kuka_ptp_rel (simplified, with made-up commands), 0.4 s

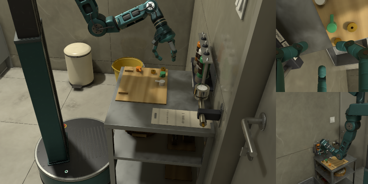R joints 10 14 101 -39 -83 -116, 508 -157 111, 23 -10 -97, -21 97 -15, 65, tips 0 -41 152, 35 20 152, -35 20 152. Torso joints 736. Base. Camera 53 -1251 773, 21 77 -60, 97 -26 1

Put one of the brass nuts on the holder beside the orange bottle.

PTP_REL {A1 -2.71, A2 1.44, A3 -7.54, A4 0.99, A5 -3.02, A6 1.53}
GRIP(64.5)
